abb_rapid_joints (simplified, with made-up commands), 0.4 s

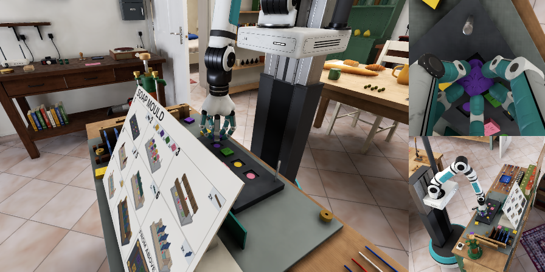R joints -24 45 122 1 14 -66, 434 167 75, -1 0 -100, 3 100 0, 33, tips 0 -25 147, 22 -7 147, 13 19 146, -14 20 146, -23 -8 146. Torso joints 781. Base. Camera 782 674 441, -43 -74 -52, -86 50 0
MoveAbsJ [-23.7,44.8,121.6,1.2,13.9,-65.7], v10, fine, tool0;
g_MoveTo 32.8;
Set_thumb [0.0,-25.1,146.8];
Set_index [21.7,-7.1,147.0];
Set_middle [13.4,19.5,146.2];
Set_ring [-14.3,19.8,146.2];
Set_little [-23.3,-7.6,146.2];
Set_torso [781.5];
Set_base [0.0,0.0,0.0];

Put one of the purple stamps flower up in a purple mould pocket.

MoveAbsJ [-23.7,45.3,121.4,1.4,13.5,-65.9], v10, fine, tool0;
g_MoveTo 18.1;
Set_thumb [0.0,-14.9,142.6];
Set_index [7.7,-3.9,140.6];
Set_middle [10.4,7.5,141.2];
Set_ring [-11.3,7.8,141.2];
Set_little [-10.3,-3.6,140.2];
Set_base [0.2,-0.1,0.0];
